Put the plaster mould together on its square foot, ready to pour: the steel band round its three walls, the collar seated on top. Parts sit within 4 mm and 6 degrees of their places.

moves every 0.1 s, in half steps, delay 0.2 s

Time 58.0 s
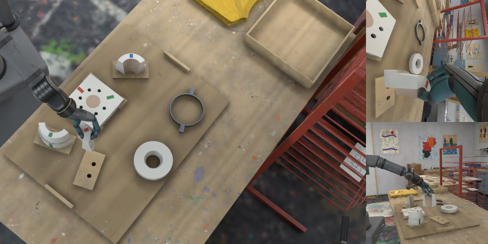C569 R471912385509580441599501517016t513526604i517555605m503554604e387847455

R492492546503448500500
R493494545501448501500t500524490i500482493
R493494545501450501500e479502484
R493494545501450501500
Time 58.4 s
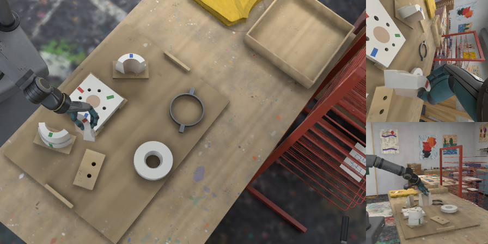C569 R471911393525581447590501544016t513526604i517555605m503554604e378847450

R493494545501450501500
R493494545501448501500
R493494545501448501500
R493496545501450501500
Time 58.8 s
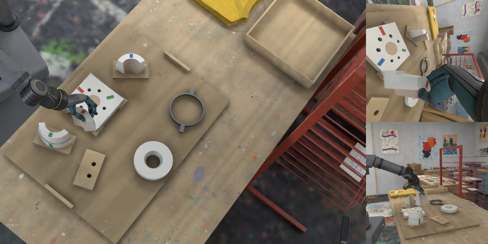C569 R470910400537581455576501565016t512526604i517555605m503554605e375847447

R492496544501450501500e495506469
R492498544501450501500
R493498542501450501500
R494500544500450503500
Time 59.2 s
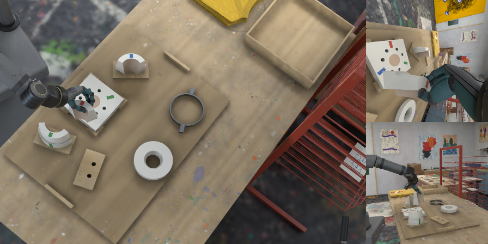C569 R469909409549582469552502586016t512526604i517555605m503554605e374848444

R494500544500448503500
R494500544500448503500
R494500544500448503500
R494500544500450503500
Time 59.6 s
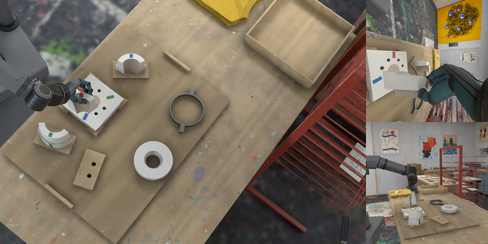C569 R469909416554582484525502597016t512526604i517555605m503554605e373850437

R497502544500450503500
R497504544500450503500
R497506544500450503500
R497510544500450503500
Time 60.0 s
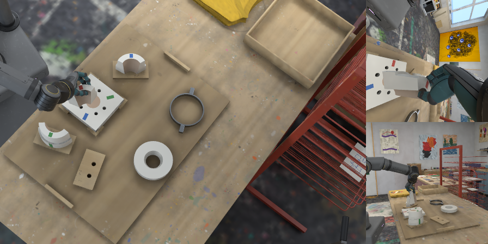C569 R468910424556583500497502600016t512526604i517555605m503554605e375853429

R496514545499450501500
R496524542499450501500
R496534539500452500500
R498552532500462500500
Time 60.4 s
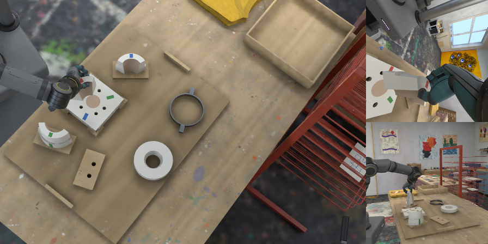C569 R468912432553584515469503595016t512526604i517555605m503554605e379856423

R498564524500472500500
R498562516499484501500
R498548507
R497528503
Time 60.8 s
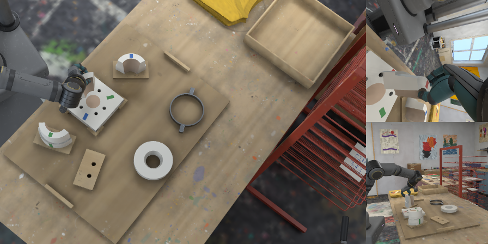C569 R467920438548584525450503587016t512526604i517555605m503554605e384861418

hold
hold
R499500499
hold
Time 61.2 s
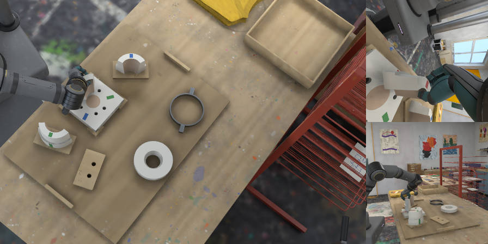C569 R467926438547584526448503585016t512526604i517555605m503554605e386863415

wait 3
R499496499
hold
hold
R500500497503502500500
R499504496504504502500
R500508494506506503500
R497510494505508506500
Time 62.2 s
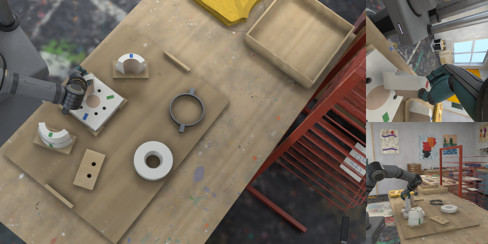C569 R467926438547584526448503586016t512526604i517555605m503554605e386863415

R499512496
R497512497
R499512499
R499510499
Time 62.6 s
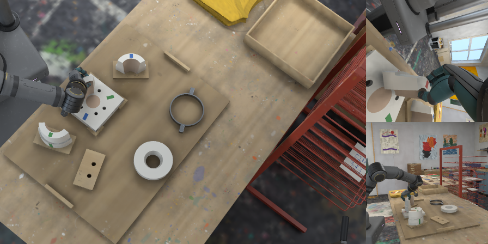C569 R467927438546584527451499587016t512526604i517555605m503554605e386864414

R499508499
R499506499
hold
hold
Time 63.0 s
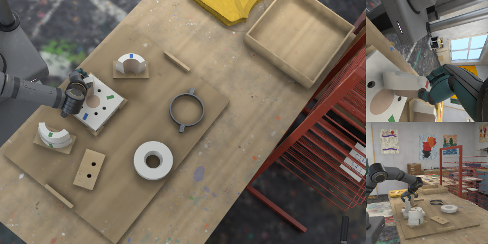C569 R467929438546585527452498588016t512526604i517555605m503554605e387864413

hold
R500500500t500519493i500486494m501494498
R500502500t500506498i500495498m500498499
Rt500499500i500501500m500501500
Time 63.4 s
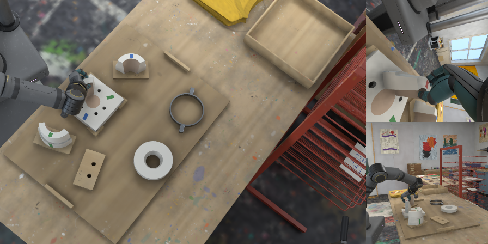C569 R467930438546585527452499588016t512526604i517555605m503554605e387865413

R499498499t500499500i500502500m500501500
Rt500499500i500502500m500502500
Rt500498500i500502500m500502500
Rt500494500i500505500m500506500
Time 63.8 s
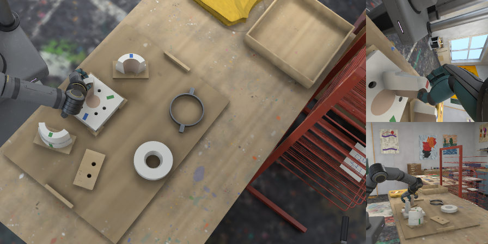C569 R467930438546585527452499588020t512523604i517556605m503555605e387865413

R499498499501500499500m500505500
Rt501496500i500502500m501503500
hold
hold
R500486500t500496500i501504500m500504500
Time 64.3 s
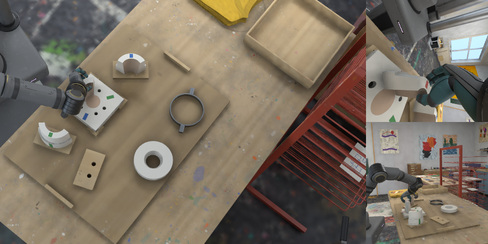C569 R467930438546584527452498588030t512518604i517561605m503561605e387865413

R501472501
R512454510500504500500
R529444522499510501500
R558450544499518501500
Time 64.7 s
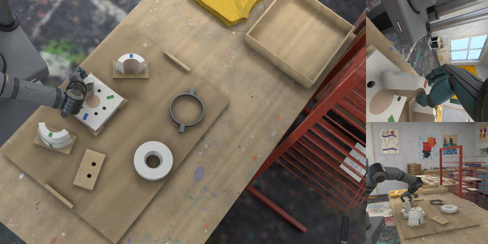C569 R467928438547584527452498588035t513516604i518563605m504564605e386864414

R583466565499526501500
R601484578499532501500
R608494582499536499500
R609502584499536499500
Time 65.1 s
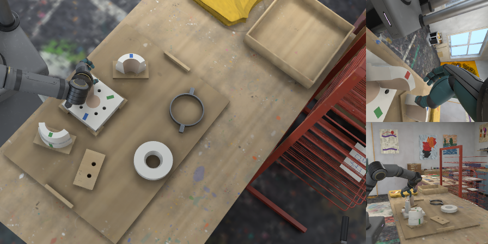C569 R475921443548585523459499591038t512514604i518565605m503565605e390862417

R606506584499536499500
R597512574500532500500
R582516563500528500500
R560518546500520500500
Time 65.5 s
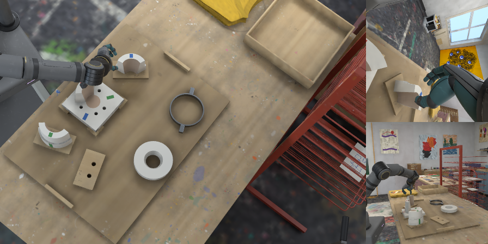C569 R492921457551585512477500597038t512514604i518565605m503565605e400863421

R539518529499514499500
R519514515
hold
hold
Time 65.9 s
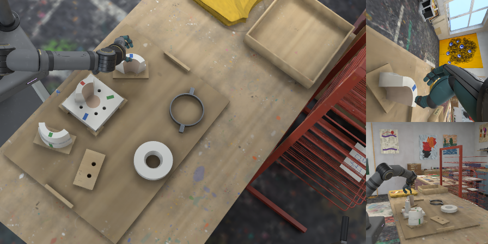C569 R503924465551586505490500599038t512514604i518565605m503565605e409865426

hold
hold
R499506496
R499514496500502500500
R499526496
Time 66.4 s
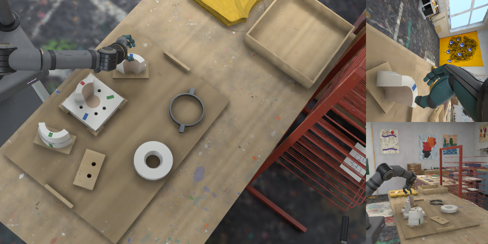C569 R505925466552585504491500600038t512514604i518565605m503565605e410866426

R499536496
R499540499
R499540499
R499530499
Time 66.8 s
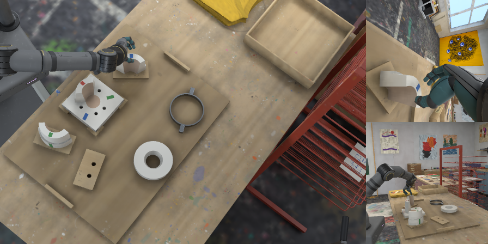C569 R505927466552585504492500600038t512514604i518565605m503565605e410867425

R499522499
hold
hold
hold
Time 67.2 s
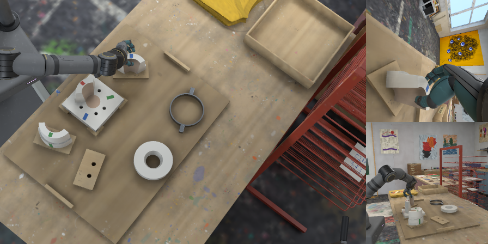C569 R505934466552585504492500600038t512514604i518565605m503565605e411869424

hold
Rt500502500i500498500m500498500
Rt500508500i500492500m500492500
Rt500512500i500489500m500489500
Ri500489500m500489500
Rt501507499i499496499m500498499
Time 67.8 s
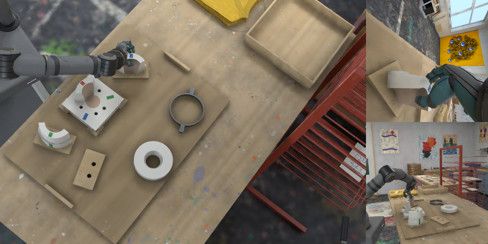C569 R505935466552585504492500600034t512516604i518563605m503563605e412869424

Rt502517494i499490496m500497498
R499500499t504529488i499483493m500494497
Rt504529486i499481492m500491496
Rt504529487i499479492m500489497
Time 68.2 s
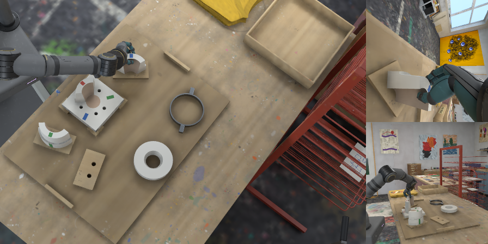C569 R505935466552585504492500600019t513524604i518556605m503555604e412869424

R499494499i499478492
R499488499t503528487
R499478499t503529486
R499468499
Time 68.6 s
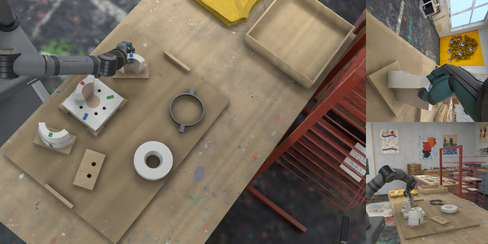C569 R505935466552586504492500600016t513526604i517555605m503554605e412869424

R497454500t503528487i499480492m501491496
R497444497500502500500t502527488i499481492m501492496
R492436491500514500500t502526489i500482493
R486434483500528500500t502525489m501493497
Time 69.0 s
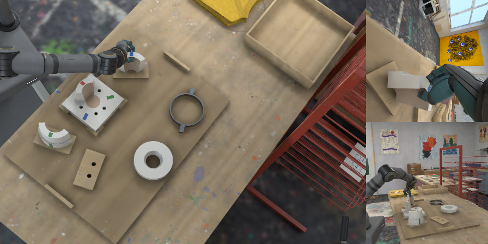C569 R505931466552586504492500600016t513526604i517555605m503554605e411868424

R481436477500540500500
R477442472500546500500e438442548
R477448470500550500500
R477454470500552500500
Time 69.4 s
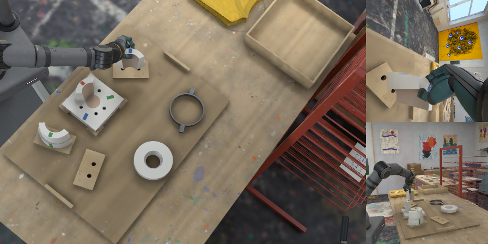C569 R503921464552586498504500600016t513526604i518555605m503554605e405861428

R478456471500552500500
R478460471501552499500
R478462471501552499500
R478464471500552500500
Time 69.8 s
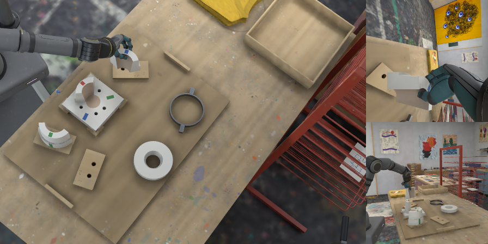C569 R500913458549586483532500595016t513526604i518555605m504554605e395853437

R478468471500552500500
R480470473500548500500
R484476477500540500500
R488482481500528500500
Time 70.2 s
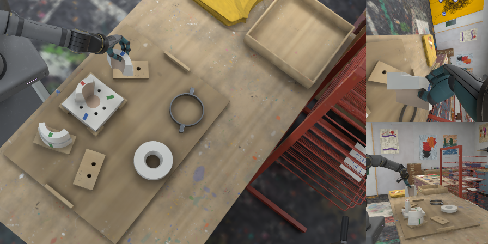C569 R496907454542586470558500582016t513526604i519555605m504554605e387848449

R493488490500516500500
hold
hold
hold
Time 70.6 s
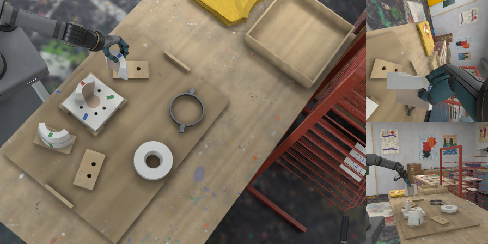C569 R494904451536586463572500569016t513526604i519555605m504554605e384847457

Rt501524490i498483494
hold
hold
hold
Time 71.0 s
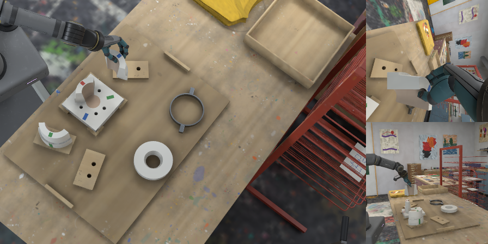C569 R494904450536586462573500569016t512526604i518555605m504554605e384847457

hold
hold
Ri500483493
hold
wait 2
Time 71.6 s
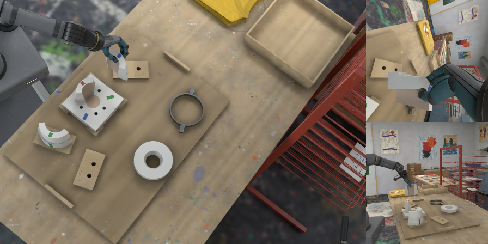C569 R494904450536586462573500569016t512526604i517555605m503554605e384847457

Rt502525489i500482493
hold
hold
Rt502526489m500492497
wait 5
R497496494500506500500e497498494
R493494490500512500500e493498493
R489492486500524500500e486498491
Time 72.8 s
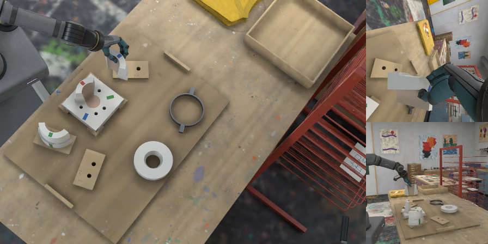C569 R494904450536586462573500569016t512526604i517555605m503554605e384847457

R485490478500534500500e481500488
R481486471500548500500
R477482464503560500500
R476480460501568499500
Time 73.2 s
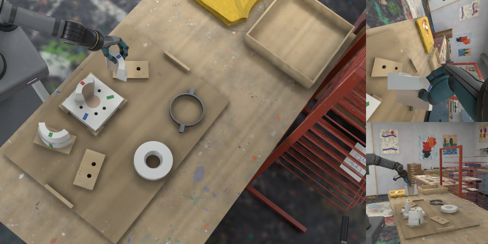C569 R493904449533585460576501565016t512526604i517555605m503554605e383847457

R477480458503568497500
R481482460500562497500
R483484464500556497500
R483486467499554499500
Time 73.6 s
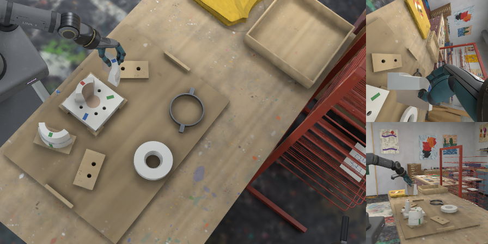C569 R489902444519586453592501539016t512526604i517555605m503554605e380847455

R481488468499554499500
R481488468500554500500
R481490468500554500500
R483490467500554500500
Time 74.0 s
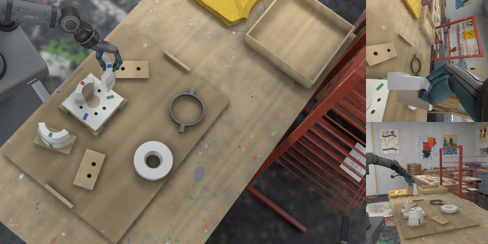C569 R487900439506586449599500513016t512526604i517555605m503554605e380847456

R481492468500552500500
R481492468500552500500
R481492468500552500500
R484494468500552500500
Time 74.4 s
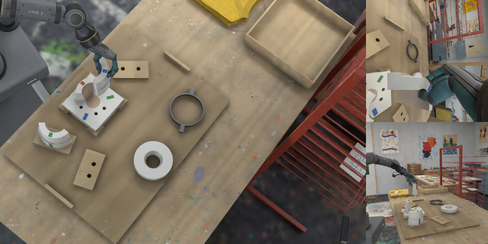C569 R483899434489586450598500479016t511526604i517555605m503554605e384847458

R483496467500552500500
R483496467500552500500
R481498468500554500500
R482498470500554500500
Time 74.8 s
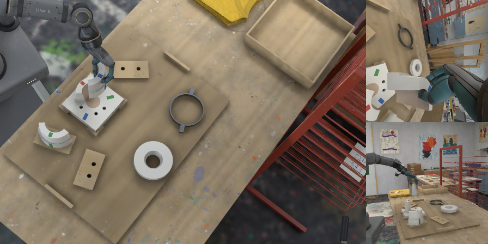C569 R480898429475586455587500451016t511526604i517555605m503554605e389848460

R482500470500552500500
R481500468499552499500
R481502468499552499500
R481504468500552500500
